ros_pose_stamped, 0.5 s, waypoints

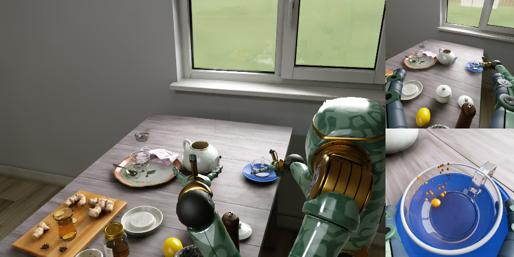R 286 -437 43, 72 -48 -50, -55 -84 1, 83, tips 0 -58 91, 0 57 92. L 333 159 375, 32 -94 -13, -95 -32 2, 83, tips 0 50 96, 0 -49 97. Camera 88 799 786, 33 -85 -41, -94 -35 -5
right_pose: {position: {x: 0.2858, y: -0.4372, z: 0.0429}, orientation: {x: 0.830, y: -0.246, z: 0.479, w: 0.147}}
right_gripper: {position: 0.0832}
right_thumb: {thumb_x: 0.0000, thumb_y: -0.0584, thumb_z: 0.0914}
right_index: {index_x: 0.0000, index_y: 0.0572, index_z: 0.0919}
left_pose: {position: {x: 0.3329, y: 0.1586, z: 0.3753}, orientation: {x: 0.614, y: -0.432, z: 0.533, w: 0.390}}
left_gripper: {position: 0.0832}
left_thumb: {thumb_x: 0.0000, thumb_y: 0.0497, thumb_z: 0.0964}
left_index: {index_x: 0.0000, index_y: -0.0494, index_z: 0.0967}

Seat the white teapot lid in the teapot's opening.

right_pose: {position: {x: 0.2665, y: -0.4238, z: 0.1007}, orientation: {x: 0.830, y: -0.246, z: 0.480, w: 0.147}}
right_thumb: {thumb_x: 0.0000, thumb_y: -0.0579, thumb_z: 0.0909}
right_index: {index_x: 0.0000, index_y: 0.0573, index_z: 0.0918}
left_pose: {position: {x: 0.3328, y: 0.1585, z: 0.3754}, orientation: {x: 0.614, y: -0.433, z: 0.533, w: 0.389}}
